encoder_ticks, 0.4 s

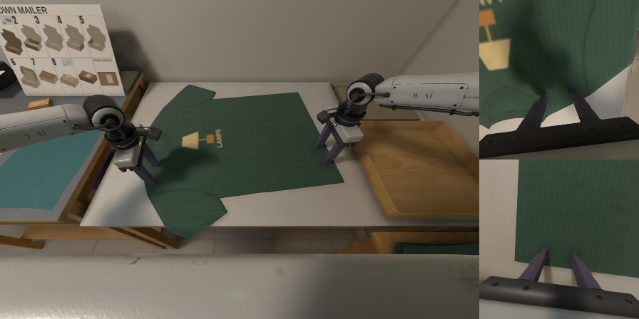R joints 97 43 -123 84 -81 62 -61, 511 -299 797, 0 0 -100, 99 13 0, 59. L joints 78 58 -97 104 -101 75 -34, 433 291 794, 0 0 -100, -99 -13 0, 59. Torso joints 352. Base. Head 0 56. Camera 141 0 1309, 56 0 -83, 0 -100 0
3148,2542,644,3001,1127,2756,1356,59,2933,2707,942,3236,897,2899,1663,59,352,0,0,2048,2049,2686

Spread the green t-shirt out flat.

3145,2540,644,2997,1127,2754,1354,59,2930,2706,940,3234,897,2896,1662,59,352,0,0,2048,2050,2685
